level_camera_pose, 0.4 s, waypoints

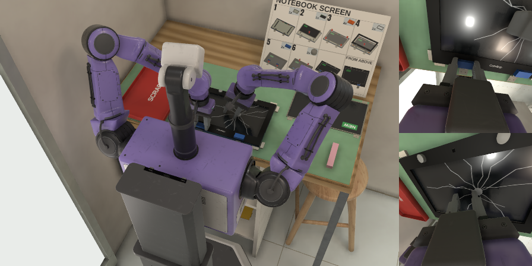R 47 1191 1048, -30 94 14, 87 33 -37, 29. L -62 1190 994, -1 100 0, 92 1 -39, 35. Base. Camera 1228, -5 78 62, 100 6 0
R512798512470594514587533463029 L484798499499600500592501461035 B500500500

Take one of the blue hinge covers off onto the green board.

R512801512469594514586534463030 L485797499499600500592501461000
